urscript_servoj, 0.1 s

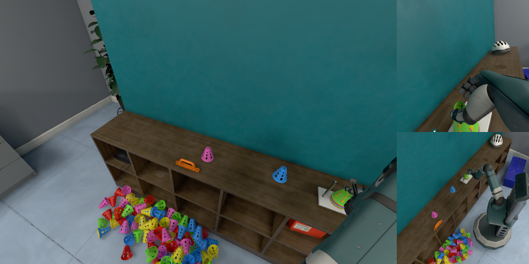R joints 52 46 112 -40 67, 490 -481 141, 80 -12 -59, -15 -99 -1, 39, tips 15 20 124, 22 74 125, 4 75 125. Torso joints 515. Base. Camera 24 177 834, 76 4 -65, 5 -100 0
servoj([0.8989, 0.8011, 1.9527, -0.6920, 1.1665])
rq_move(150)
set_thumb([0.015, 0.020, 0.124])
set_index([0.022, 0.074, 0.125])
set_middle([0.004, 0.075, 0.125])
set_torso([0.515])
set_base([0.000, 0.000, 0.0000])

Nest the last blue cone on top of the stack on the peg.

servoj([0.8593, 0.7044, 2.0265, -0.6697, 1.1670])
rq_move(136)
set_thumb([0.015, 0.017, 0.124])
set_index([0.021, 0.077, 0.125])
set_middle([0.004, 0.078, 0.125])
set_base([0.000, 0.000, -0.0003])
